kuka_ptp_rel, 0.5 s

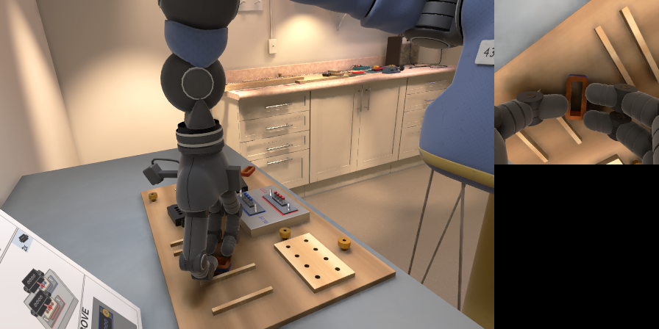R joints 111 24 -116 113 -68 11 -59, 681 -50 21, 0 0 -100, -56 -83 0, 15, tips 0 -20 159, 15 18 160, -15 18 160. Torso joints 608. Camera 749 333 319, -30 -89 -36, -94 34 -6

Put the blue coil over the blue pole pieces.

PTP_REL {A1 1.47, A2 0.54, A3 0.99, A4 0.62, A5 -1.46, A6 1.77, A7 2.09}
GRIP(0.1)
